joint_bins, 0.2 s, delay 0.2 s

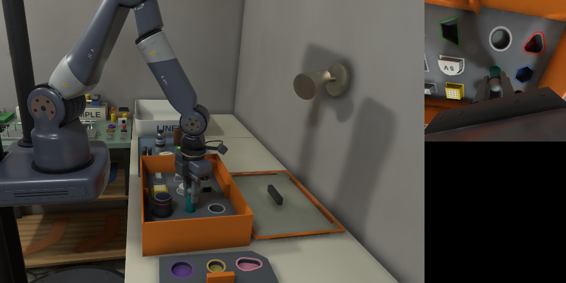R joints 20 41 106 0 32 -45, 409 -128 77, 0 0 -100, 42 -91 0, 25. Torso joints 503. Base. Camera 269 -869 533, 23 90 -36, 97 -22 7

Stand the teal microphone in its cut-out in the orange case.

128 131 128 128 125 128 33 128 128 128 128
